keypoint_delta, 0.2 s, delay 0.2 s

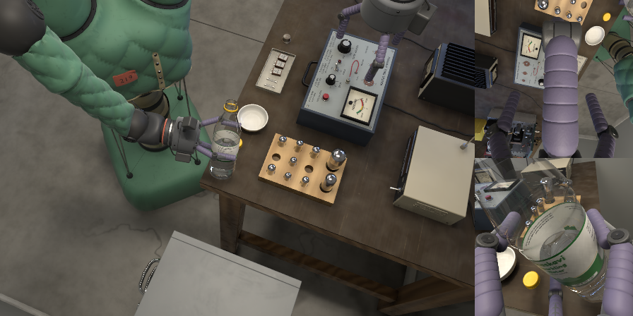R 19 879 449, 98 12 -14, -8 -39 -92, 81. L 248 572 480, 0 100 0, -92 0 -40, 102. Camera 1817, 3 90 43, 100 -3 0

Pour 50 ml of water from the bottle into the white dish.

R515499504492532467504488517 L500500500500500500500500500
